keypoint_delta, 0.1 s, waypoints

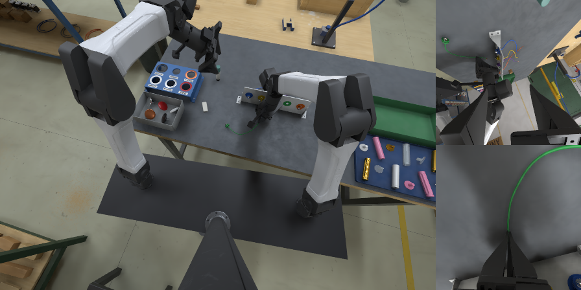R 196 667 379, 10 99 10, -70 0 71, 1. L -4 442 499, 80 60 7, 12 -27 96, 75. Camera 680, 0 93 36, 100 0 0

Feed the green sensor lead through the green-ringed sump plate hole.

R499500501498500502504500495 L501499499500500500500500500
